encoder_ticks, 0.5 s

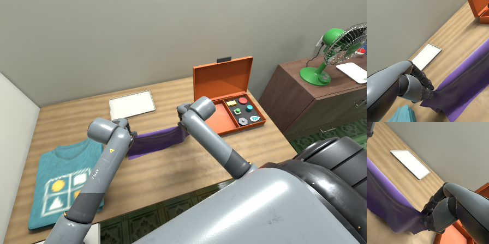R joints -7 16 -13 112 4 -65 18, 514 -251 128, 1 0 -100, 100 0 1, 0, tips 17 31 123, 23 46 123, 6 47 125, -13 47 121. L joints 19 12 -41 92 5 -67 29, 562 11 128, -3 2 -100, -94 34 4, 0, tips 16 -40 125, 24 -54 125, 6 -52 126, -13 -48 121. Torso joints 810. Base. Camera 115 -35 755, 51 -28 -81, -47 -88 0
1974,2235,1898,3318,2095,1311,2248,0,17,31,123,23,46,123,6,47,125,-13,47,121,2267,2186,1580,3099,2104,1286,2380,0,16,-40,125,24,-54,125,6,-52,126,-13,-48,121,810,0,0,2048

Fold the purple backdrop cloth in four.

1859,2221,1876,3383,2034,1398,2255,0,18,44,119,23,39,120,6,43,122,-12,48,121,2161,2218,1556,3190,2019,1336,2411,0,18,-60,118,23,-44,122,6,-45,122,-13,-48,121,810,0,0,2048
